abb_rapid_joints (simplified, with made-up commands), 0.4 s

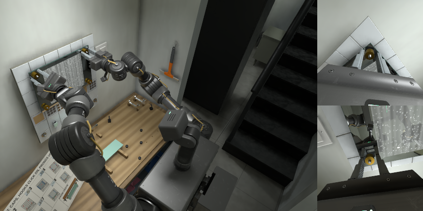R joints 91 20 -35 94 -70 -75 106, 720 -189 650, 100 -5 1, 5 100 1, 35. L joints 145 5 -132 89 -40 -34 -152, 734 81 652, 100 -5 0, -4 -80 59, 35. Torso joints 763. Base. Camera -57 506 1315, 31 -64 -70, -84 -54 12
T_ROB_R: MoveAbsJ [90.6,19.6,-35.1,94.3,-69.6,-75.5,105.9], v10, fine, tool0;
T_ROB_R: g_MoveTo 35.3;
T_ROB_L: MoveAbsJ [144.7,4.8,-132.5,88.9,-39.9,-33.9,-152.5], v10, fine, tool0;
T_ROB_L: g_MoveTo 35.3;
Set_torso [762.6];
Set_base [0.0,0.0,0.0];

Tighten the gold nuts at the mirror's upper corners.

T_ROB_R: MoveAbsJ [97.6,23.5,-47.1,93.7,-72.2,-69.7,85.0], v150, fine, tool0;
T_ROB_L: MoveAbsJ [139.6,9.4,-122.0,88.5,-45.2,-37.9,-127.0], v150, fine, tool0;
